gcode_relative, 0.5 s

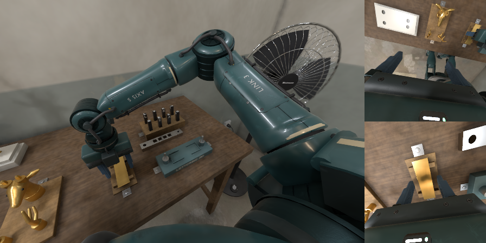R 400 12 828, 0 0 -100, 0 -100 0, 58. L 309 280 1091, 0 0 -100, 0 -100 0, 110. Base. Head -31 38. Camera 103 -44 1197, 68 -41 -62, -51 -86 0

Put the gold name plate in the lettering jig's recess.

T1 G91 G1 X0.0 Y-0.2 Z0.5 A0.2 B0.4 C0.0 S8.9
